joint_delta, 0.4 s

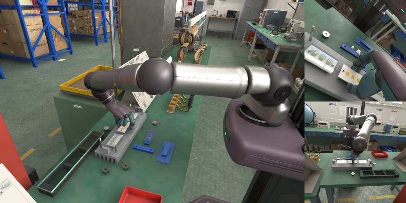R joints -25 85 -62 56 -126 -106 -24, 555 -6 875, -3 0 -100, -100 2 3, 32, tips 15 23 124, 24 70 126, 7 70 125, -10 43 56, -22 41 51. Torso joints 750. Base. Camera 258 587 1376, 24 -84 -49, -95 -30 4

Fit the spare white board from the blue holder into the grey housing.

R501503502499502503501499t500499500i500501500m500501500r500499500l500500500 B500500500
